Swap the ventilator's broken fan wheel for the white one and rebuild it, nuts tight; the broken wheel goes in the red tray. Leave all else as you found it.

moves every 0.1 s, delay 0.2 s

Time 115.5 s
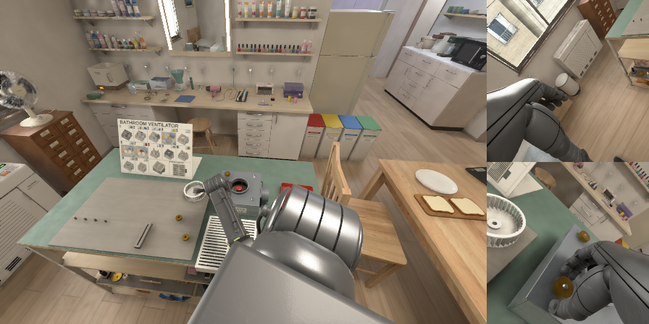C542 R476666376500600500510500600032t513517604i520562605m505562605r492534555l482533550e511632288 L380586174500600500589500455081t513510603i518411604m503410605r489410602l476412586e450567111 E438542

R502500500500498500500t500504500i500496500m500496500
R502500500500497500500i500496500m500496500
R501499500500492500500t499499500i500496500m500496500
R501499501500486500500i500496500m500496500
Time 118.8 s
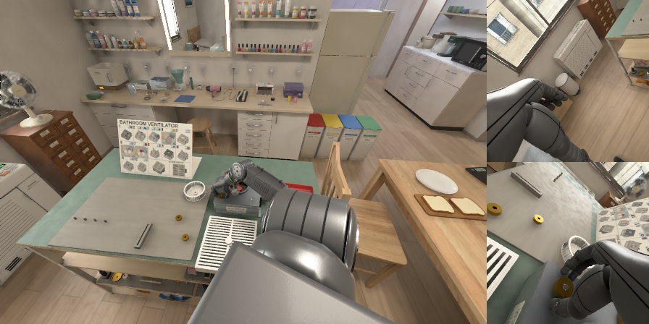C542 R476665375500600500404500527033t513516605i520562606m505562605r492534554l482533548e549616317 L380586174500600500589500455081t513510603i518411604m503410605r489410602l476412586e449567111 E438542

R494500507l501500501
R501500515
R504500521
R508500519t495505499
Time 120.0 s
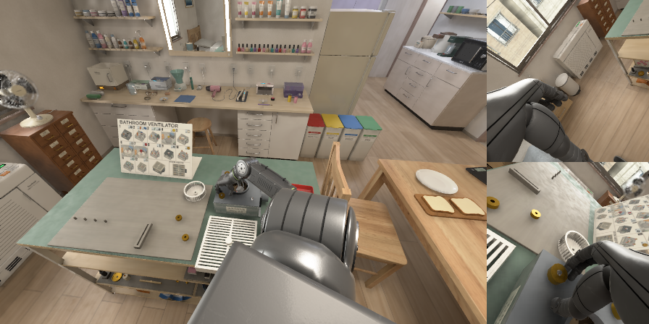C542 R480665378500600500404500528035t512517604i519567606m505562605r492534555l482533550e550615318 L380586174500600500589500455081t513510603i518411604m503410605r489410602l476412586e449567111 E438542

R489500485i500492498m501496499
R484500496i500497499m501493499
R481499505i500501500m500493499
R485500511m500498500
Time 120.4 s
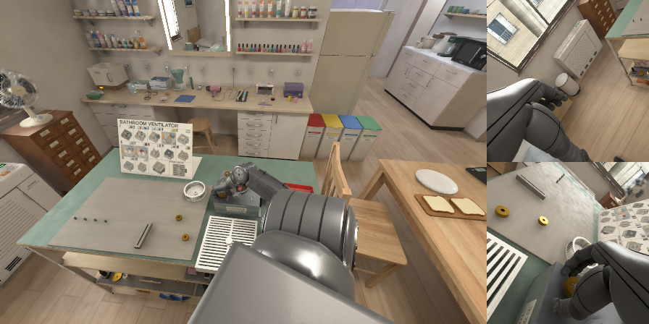C542 R476665372500600500404500527032t512517604i520560604m505563605r492534555l482533550e551617315 L380586174500600500589500455081t513510603i518411604m503410605r489410602l476412586e450567111 E438542

R494500516
R501499519m500501500
R505499522
R509499520t494503500
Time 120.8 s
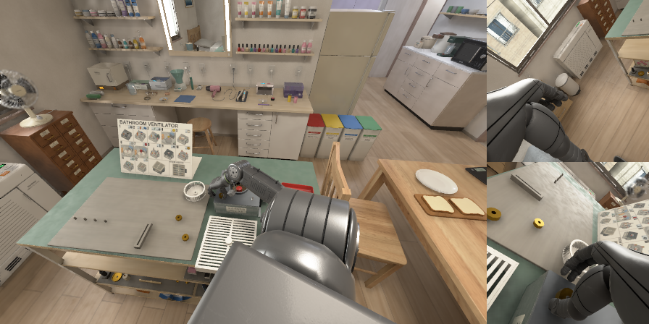C542 R472665375500600499404500527034t516515604i520562605m505561605r492534555l482533550e547617318 L380586174500600500589500455081t513510603i518411604m503410605r489410602l476412586e450567111 E438542

R514500514t493507500
R518500505t494509499
R522500498t498504499
R517499491t501500500
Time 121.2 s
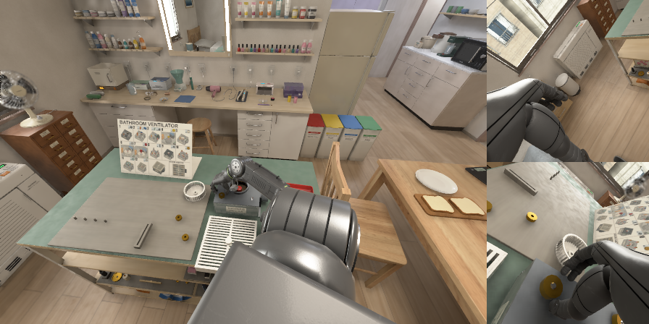C542 R475665380500600500404500527033t512516605i520562605m505562605r492534555l482533550e546615321 L380586174500600500589500455081t513510603i518411604m503410605r489410602l476412586e449567111 E438542

R508498484
R499499478
R496500473
R493500476i501493500e502507487
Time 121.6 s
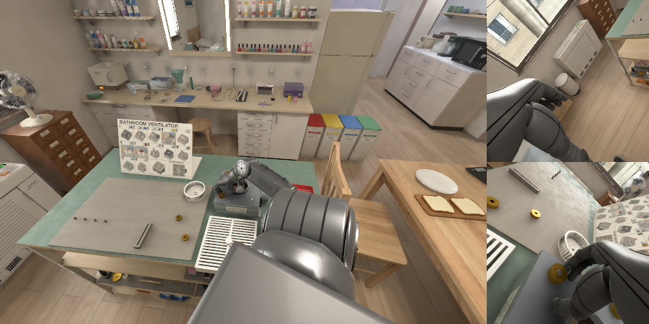C542 R480665378500600500404500528035t512517604i519567605m505562605r492534555l482533550e551615318 L380586174500600500589500455081t513510603i518411604m503410605r489410602l476412586e449567111 E438542

R489500485i500493500
R489500498i500497500m501493499
R494499511i499500500m501493499
R500500516i500501500m500497500
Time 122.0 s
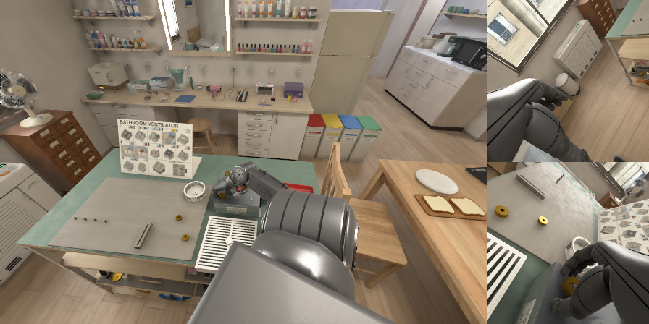C542 R477665372500600500404500527033t512517604i520561605m505565606r492534555l482533550e552617315 L380586174500600500589500455081t513510603i518411604m503410605r489410602l476412586e450567111 E438542

R502500513m499500500
Ri500501500m500501500
hold
Rm500501500
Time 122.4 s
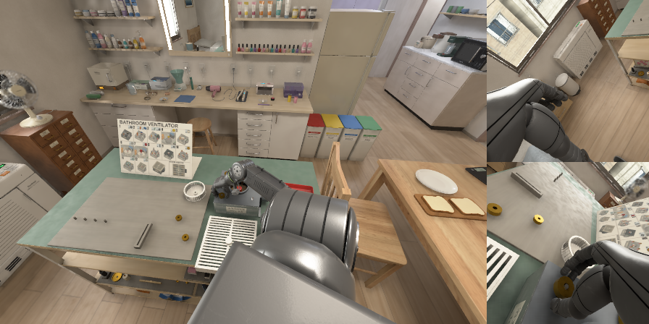C542 R476665376500600500404500527032t512517604i520562605m505561605r492534555l482533550e549616317 L380586174500600500589500455081t513510603i518411604m503410605r489410602l476412586e450567111 E438542

hold
hold
hold
R494500499
R488499499
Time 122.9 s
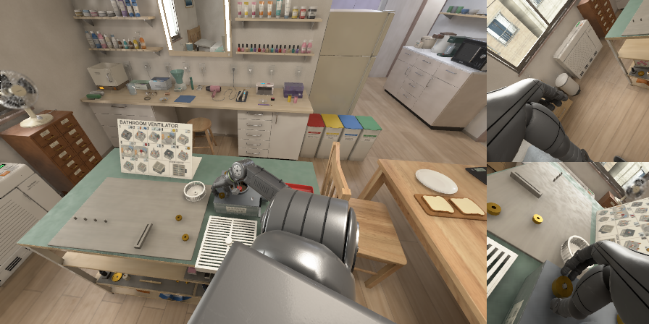C542 R476665376500600500404500527032t512517604i520562605m505562605r492534555l482533550e549616318 L380586174500600500589500455081t513510603i518411604m503410605r489410602l476412586e450567111 E438542

R490499507
R497499516
R508499517
R515500511t499507499
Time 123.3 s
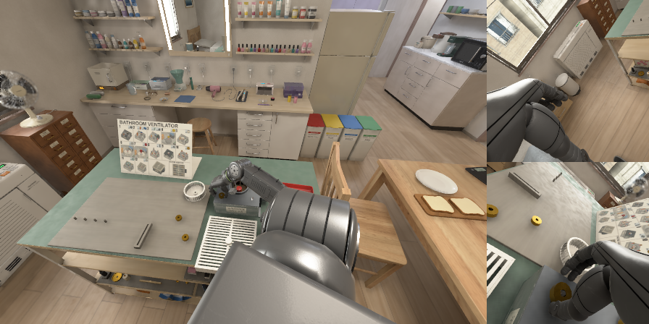C542 R473665378500600500404500527038t514511605i520562605m505562605r492534555l482533550e546616320 L380586174500600500589500455081t513510603i518411604m503410605r489410602l476412586e449567111 E438542

R520500502t499507499
R521499495t500502500
R513499488
R504499481t500499500
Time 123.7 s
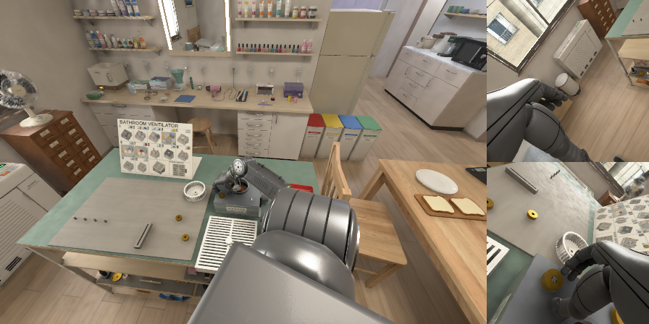C542 R479665380500600500404500527031t513518604i520562605m505562605r492534555l482533550e549615319 L380586174500600500589500455081t513510603i518411604m503410605r489410602l476412586e450567111 E438542

R497500476t500499500
R494500473i501494499
R491500480i501492499
R486500490i500494499m501494499
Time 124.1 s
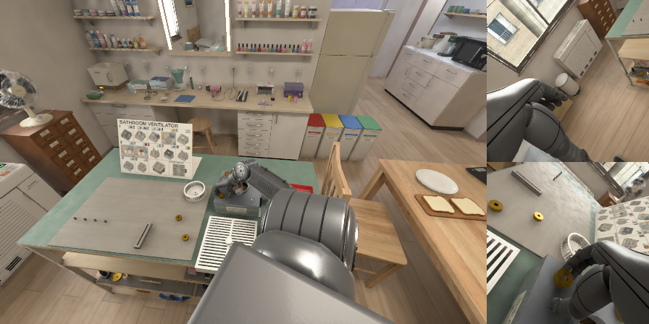C542 R479665375500600500404500528036t512517604i520567606m504565606r492534555l482533550e552616316 L380586174500600500589500455081t513510603i518411604m503410605r489410602l476412586e450567111 E438542

R482499501i500499500m501493499
R481500508i500501500m501495499
R489500514i500502501m500499500
R498500518m500501500
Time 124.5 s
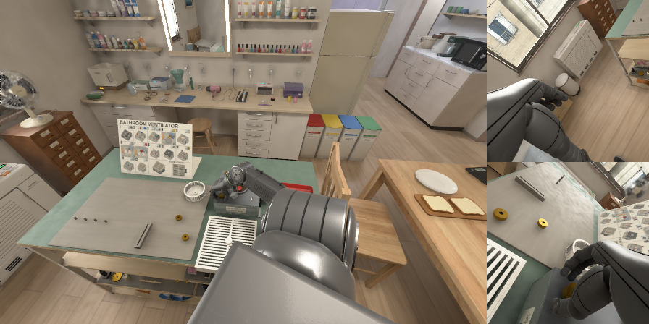C542 R473665373500600500404500527031t512517604i520561605m506561605r492534555l482533550e548617317 L380586174500600500589500455081t513510603i518411604m503410605r489410602l476412586e449567112 E438542

R504499520
R507499521
R512499517t492505499
R516500510t492508499
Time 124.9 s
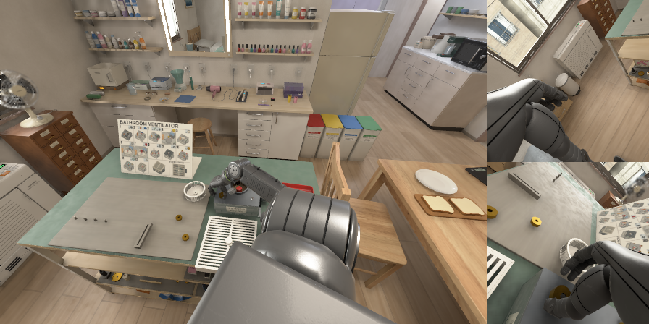C542 R473665378500600499404500527039t518510605i520562606m506562605r492534555l482533550e546616321 L380586174500600500589500455081t513510603i518411604m503410605r489410602l476412586e449567112 E438542

R520500502t495508499
R520499495t500502500
R513499487t502499500
R504499481
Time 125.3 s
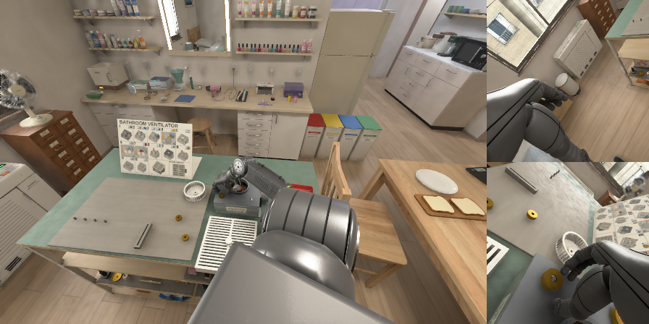C542 R479665380500600500404500527031t510518604i520562606m506562605r492534555l482533550e549615319 L380586174500600500589500455081t513510603i518411604m503410605r489410602l476412586e450567111 E438542

R497500476
R494500474i501494499
R491500480i501492499
R486500490i500494499e491506498
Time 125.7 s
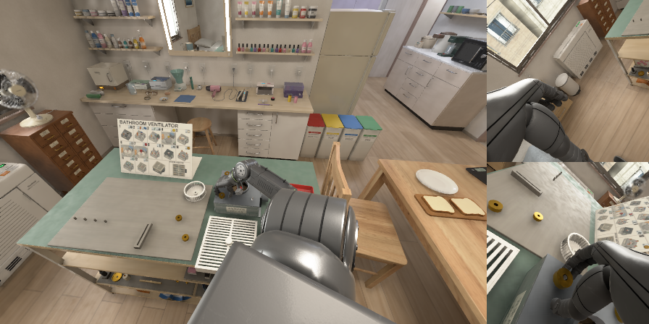C542 R479665374500600500404500528037t512517604i520565606m505567606r492534555l482533550e552616315 L380586174500600500589500455081t513510603i518411604m503410605r489410602l476412586e450567111 E438542

R482499500i500499500m500493499e483505505
R481499508i500501500
R489500514i500502500m500499500
R498500517m500501500
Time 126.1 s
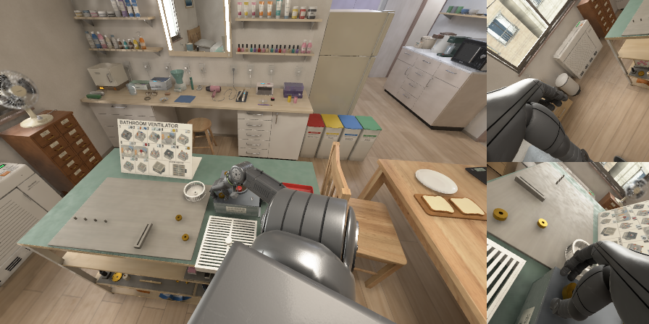C542 R474665372500600500404500527032t512517604i520560605m505562605r492534555l482533550e550617316 L380586174500600500589500455081t513510603i518411604m503410605r489410602l476412586e449567112 E438542

R504499520
R507499521t496503500
R512499517t493505500
R516500511t492508500
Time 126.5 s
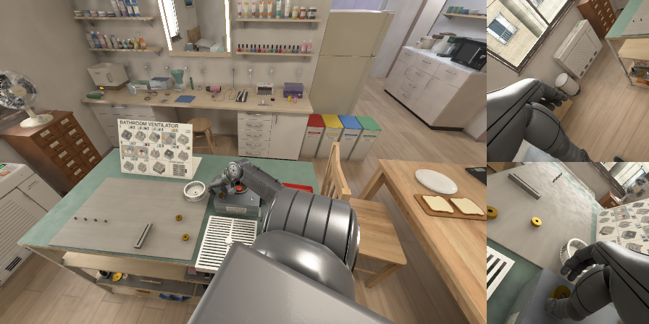C542 R473665378500600499404500527039t518510605i520562605m505562605r492534555l482533550e546616321 L380587174500600500589500455081t513510603i518411604m503410605r489410602l476412586e449567112 E438542

R520500502t495508499
R521500495t500502500
R513499487t502499500
R503499480
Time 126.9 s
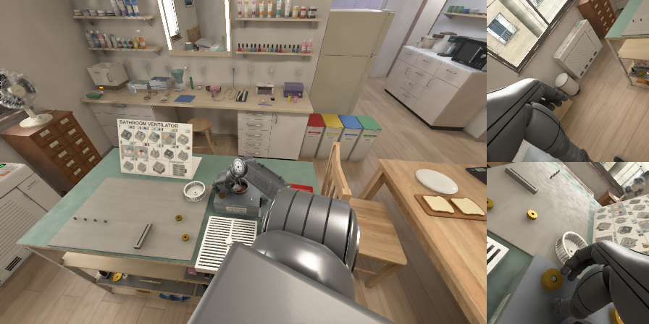C542 R478665380500600500404500527031t510518604i520562605m505562605r492534555l482533550e548615320 L380586174500600500589500455081t513510603i518411604m503410605r489410602l476412586e450567111 E438542

R497500475
R495500473i500494500
R491500481i500492500
R488500492m501494499
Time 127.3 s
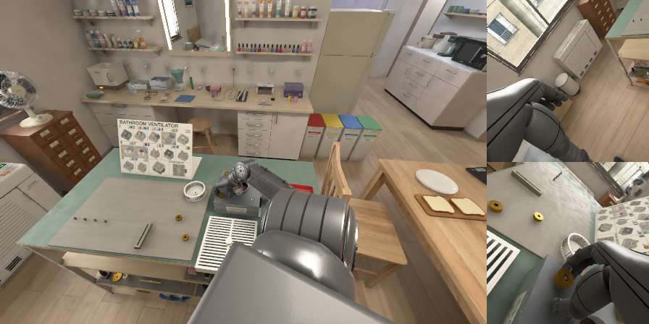C542 R479665374500600500404500528037t512517604i520567605m505566606r492534555l482533550e552616316 L380586174500600500589500455081t513510603i518411604m503410605r489410602l476412586e450567111 E438542

R491499506i500499500m501492499
R497499516i500501500
R501499515i500502500m500499500
R502500509m500501500
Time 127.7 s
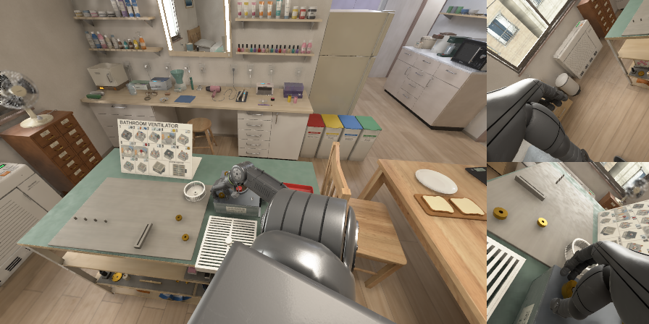C542 R475665373500600500404500527031t512517604i520560605m506561605r492534555l482533550e550617316 L380586174500600500589500455081t513510603i518411604m503410605r489410602l476412586e449567112 E438542

hold
Rm500501500
hold
R501499500
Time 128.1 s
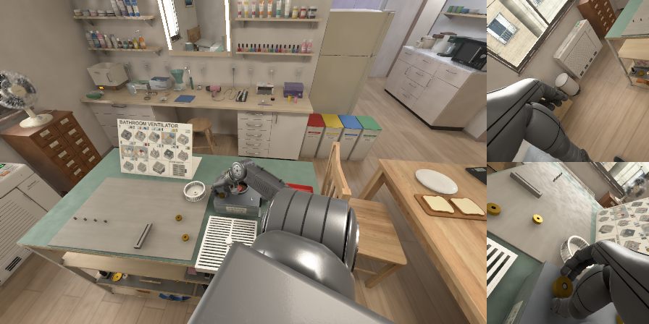C542 R476665376500600500404500527032t512517604i520562605m506561605r492534555l482533550e549616318 L380586174500600500589500455081t513510603i518411604m503410605r489410602l476412586e450567111 E438542

hold
hold
R501499500
hold
hold
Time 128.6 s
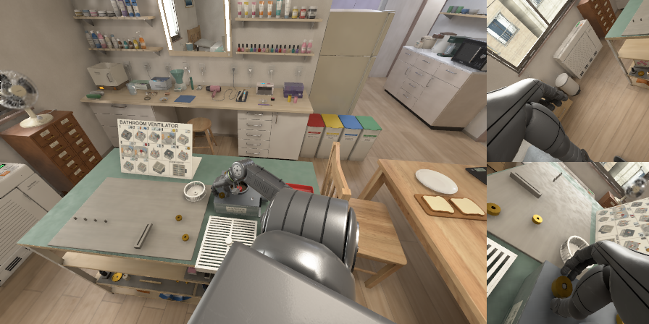C542 R476665376500600500404500527032t512517604i520562605m506562605r492534555l482533550e549616318 L380586174500600500589500455081t513510603i518411604m503410605r489410602l476412586e450567111 E438542

R494499498
R488499498
R490500507
R498500517
R508499517
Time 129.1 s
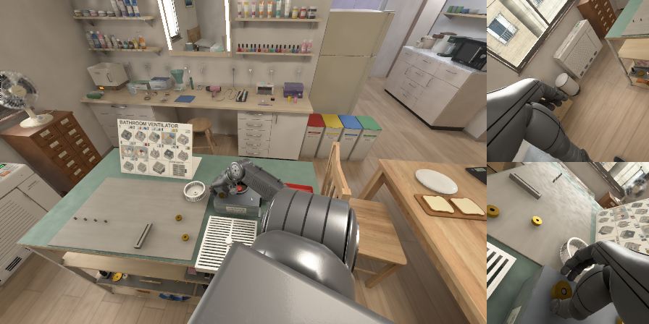C542 R473665376500600500404500527037t512512605i520562605m506562605r492534555l482533550e547616319 L380586174500600500589500455081t513510603i518411604m503410605r489410602l476412586e449567111 E438542

R516499511t499507500
R520499502t499507499
R521500495t500502500
R513499487
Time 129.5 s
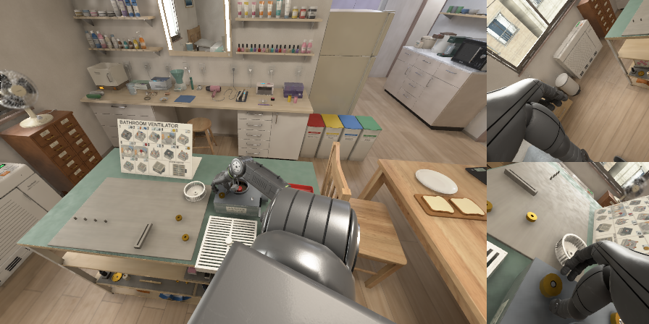C542 R476665380500600500404500527033t513516605i520562605m506562605r492534555l482533550e547615321 L380586174500600500589500455081t513510603i518411604m503410605r489410602l476412586e450567111 E438542

R504499481t500499500
R497500476t500499500
R494500474i501493499
R491500480i500492499
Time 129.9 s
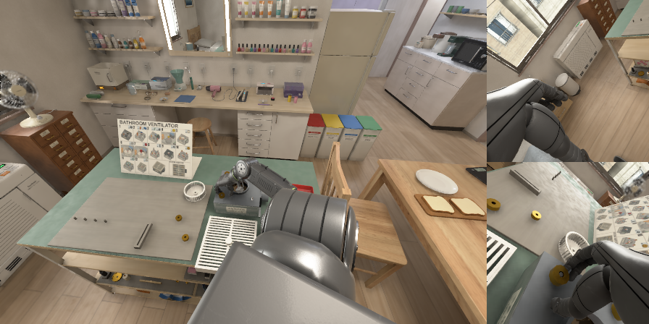C542 R479665376500600500404500528035t512517604i519568606m506562605r492534555l482533550e551615318 L380586174500600500589500455081t513510603i518411604m503410605r489410602l476412586e450567111 E438542

R487500490i500494499
R482499501i500499500m500493499
R481500508i500501500m500495499
R488500514m500499500
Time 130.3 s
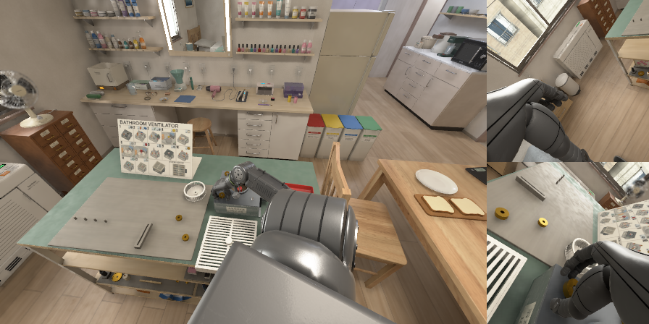C542 R476665372500600500404500527032t512517604i520560605m506563605r492534555l482533550e552616315 L380586174500600500589500455081t513510603i518411604m503410605r489410602l476412586e450567111 E438542

R498500518i500502500m500501500
R504499520e491498509
R507499521
R512499517t492505499
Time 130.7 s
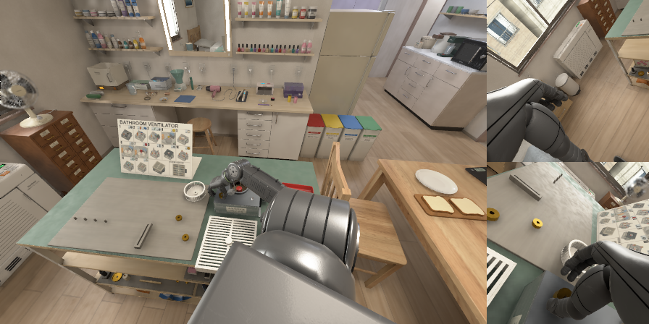C542 R473665376500600499404500527037t519512605i520562605m505562605r492534555l482533550e547616320 L380586174500600500589500455081t513510603i518411604m503410605r489410602l476412586e450567112 E438542

R516500510t492508499
R520500502t495508499
R521500495t500502500
R513499487t502499500
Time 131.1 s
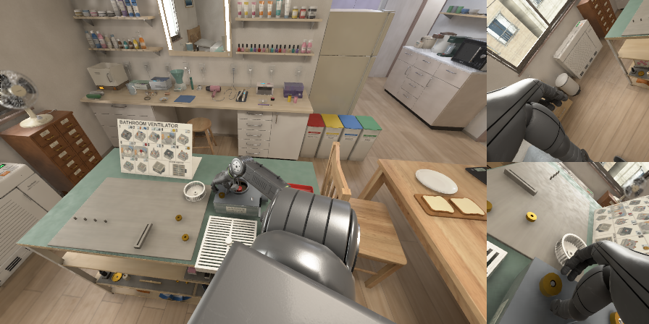C542 R476665380500600499404500527033t511517604i520562605m505562605r492534555l482533550e546615320 L380586174500600500589500455081t513510603i518411604m503410605r489410602l476412586e450567111 E438542

R503499480
R497500475
R494500473i501494500
R491500481i500492500
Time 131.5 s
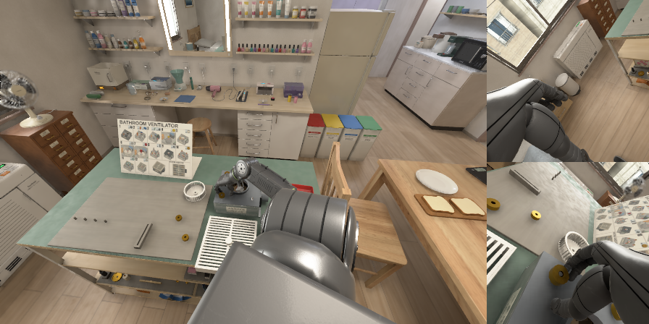C542 R479664377500600500404500528035t512517604i519568605m505562605r492534555l482533550e551615317 L380586174500600500589500455081t513510603i518411604m503410605r489410602l476412586e450567111 E438542

R487500490i500494500m501494499
R482499501i500499500m500493499
R482500508i500501500m500495499
R488499514i500502500m500499500
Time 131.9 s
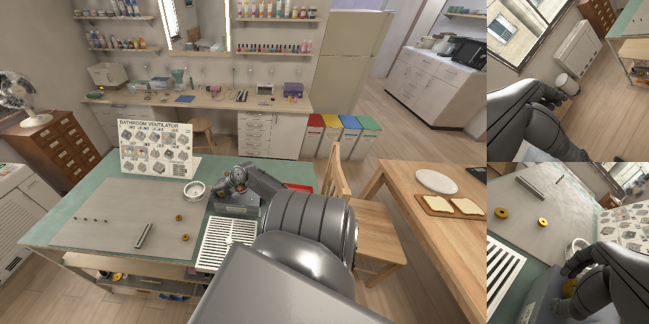C542 R476665372500600500404500527032t512517604i520560605m506563605r492534555l482533550e551617315 L380586174500600500589500455081t513510603i518411604m503410605r489410602l476412586e450567111 E438542

R498500517m500501500
R504499520
R507499521t497503500
R511499517t493505500
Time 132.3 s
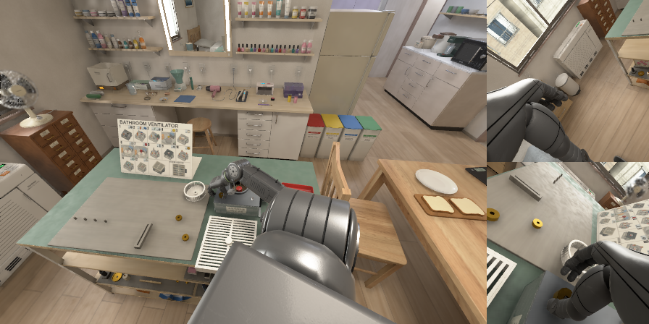C542 R472665375500600499404500527035t517513604i520562605m505561605r492534555l482533550e547617318 L380586174500600500589500455081t513510603i518411604m503410605r489410602l476412586e450567111 E438542

R516500510t493508500
R520500502t495508499
R521499495t500502500
R513499487t502499500
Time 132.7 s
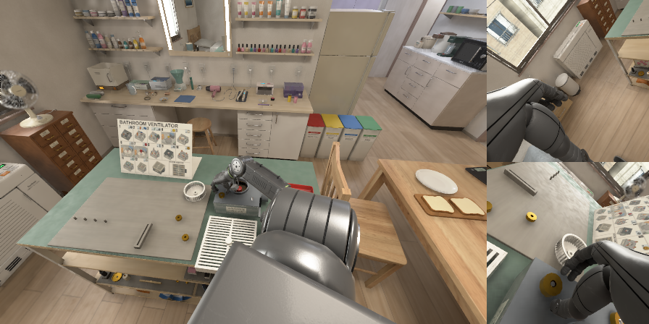C542 R476665380500600500404500527032t511517605i520562605m505562605r492534555l482533550e547615320 L380586174500600500589500455081t513510603i518411604m503410605r489410602l476412586e450567111 E438542

R504499480
R497500476
R494500474i501494499
R491500480i500492499
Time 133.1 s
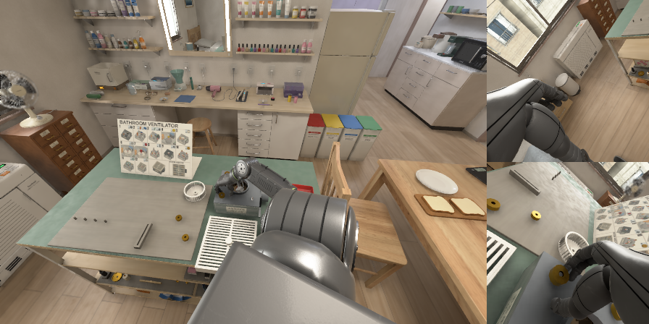C542 R479664377500600500404500528035t512517604i519568606m505562605r492534555l482533550e551615318 L380586174500600500589500455081t513510603i518411604m503410605r489410602l476412586e450567111 E438542

R488500491i500494499
R491499505i500499500m501493499
R497500515m500495499
R501500515i500502501m500499500
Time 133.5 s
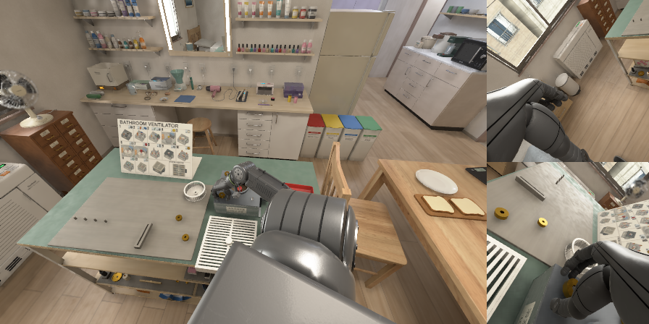C542 R476664372500600500404500527032t512517604i520560605m505564605r492534555l482533550e552616315 L380586174500600500589500455081t513510603i518411604m503410605r489410602l476412586e450567111 E438542

R503500510m500501500
R502499504
hold
hold
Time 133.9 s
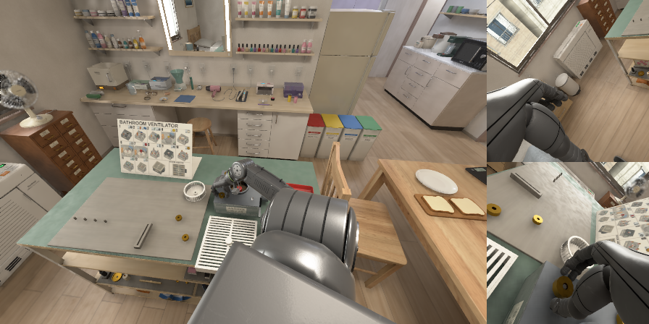C542 R476665376500600500404500527032t512517604i520562606m505562605r492534555l482533550e550616318 L380586174500600500589500455081t513510603i518411604m503410605r489410602l476412586e450567111 E438542

hold
hold
R493500498
R488500498
R490500507
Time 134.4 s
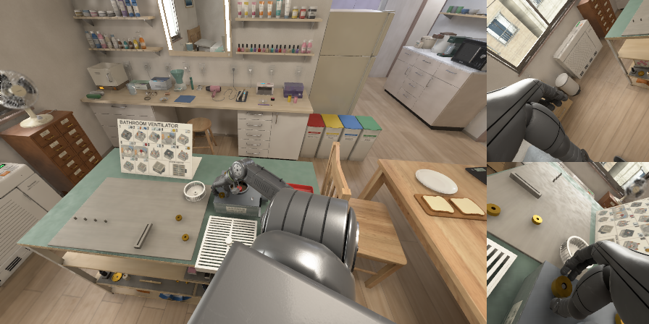C542 R476664376500600500404500527033t512517604i520562606m505562605r492534555l482533550e549616318 L380586174500600500589500455081t513510603i518411604m503410605r489410602l476412586e450567111 E438542

R498500516
R508500517
R515500511501500500500t499507500
R520500503t499508499
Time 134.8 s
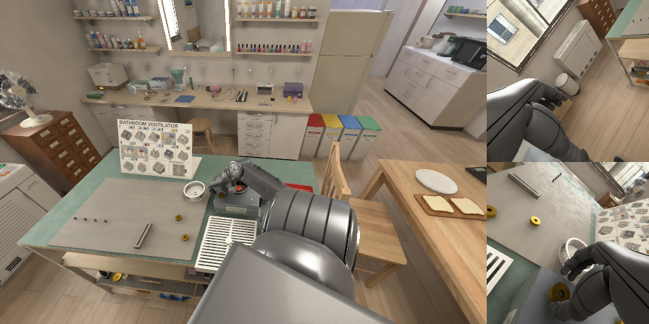C542 R473665379500600500404500527038t514511605i520562606m505562605r492534555l482533550e546615321 L380586174500600500589500455081t513510603i518411604m503410605r489410602l476412586e449567112 E438542

R521499496t500503500
R513499487t500499500
R503499481t500498500e508505487
R497500475e506507485
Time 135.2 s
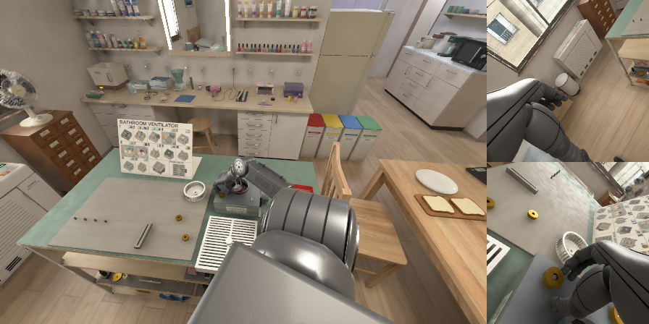C542 R478665380500600500404500527031t513518604i520562606m505562605r492534555l482533550e550614320 L380586174500600500589500455081t513510603i518411604m503410605r489410602l476412586e450567111 E438542

R495500474i501494499
R491500481i500493499
R487500492m500494499
R483500502i499500500m500493499
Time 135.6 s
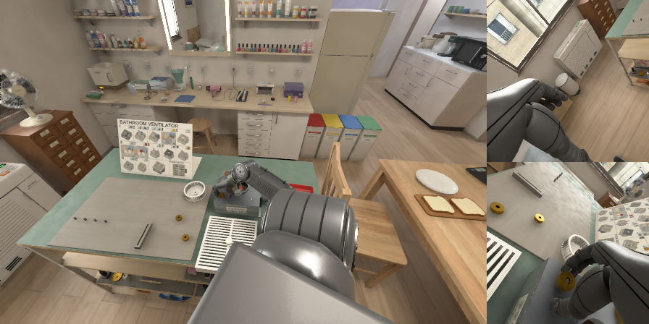C542 R478664372500600501404500527036t513516604i520563605m505568606r492534555l482533550e553616314 L380586174500600500589500455081t513510603i518411604m503410605r489410602l476412586e450567111 E438542

R482500509i500501500m500497500
R489500514m500500501
R497500517m500501500
R504499520m500501500
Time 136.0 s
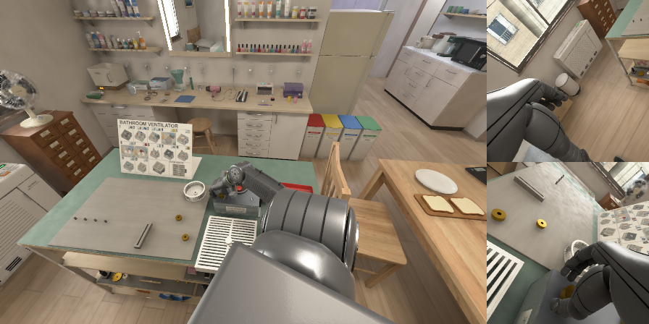C542 R473665373500600500404500527032t513516604i520561605m505561605r492534555l482533550e548617317 L380586174500600500589500455081t513510603i518411604m503410605r489410602l476412586e449567111 E438542

R507498521t496503500
R511499516t495507499
R515500509t496509499
R520500501
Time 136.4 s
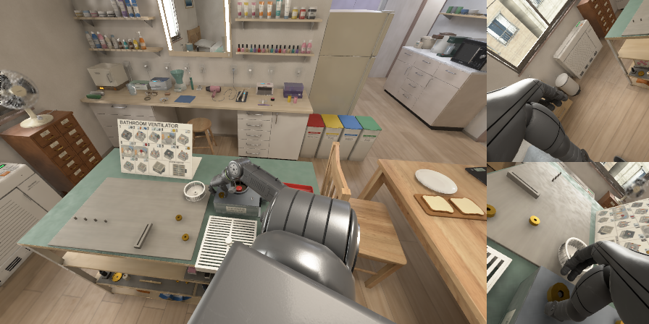C542 R473664378500600500404500527039t515510605i520562605m506562605r492534555l482533550e546616321 L380586174500600500589500455081t513510603i518411604m503410605r489410602l476412586e449567112 E438542

R521499495t500501500
R514499487t501499500
R503499480
R497500476
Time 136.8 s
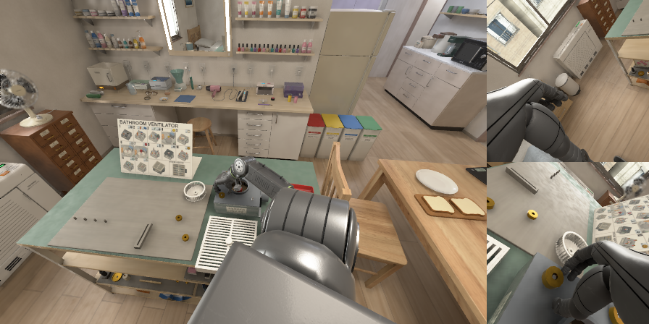C542 R479665380500600500404500527031t511518604i520562605m506562605r492534555l482533550e549615319 L380586174500600500589500455081t513510603i518411604m503410605r489410602l476412586e450567111 E438542

R495500474
R491500482i499493500
R488500493i500497500m500494499
R491500507i500499500m500493499
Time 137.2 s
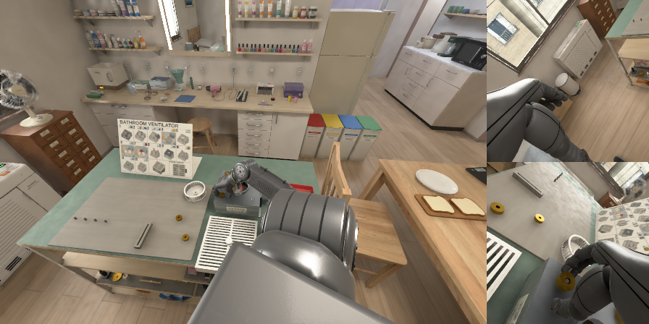C542 R479664373500600501404500527036t512517604i520564605m505567606r492534555l482533550e553616315 L380586174500600500589500455081t513510603i518411604m503410605r489410602l476412586e450567111 E438542

R498500516i500501500m500497499
R502500515m499500500
Ri500501500m500501500
hold
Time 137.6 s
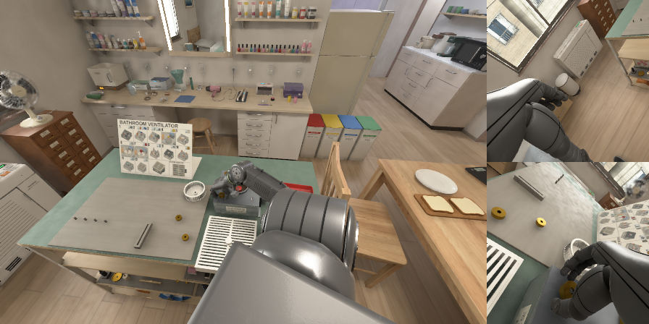C542 R475664374500600500404500527031t512517604i520561605m506561605r492534555l482533550e550616318 L380586174500600500589500455081t513510603i518411604m503410605r489410602l476412586e449567111 E438542

hold
R501499500
hold
Rt501504500i500495500m500495500
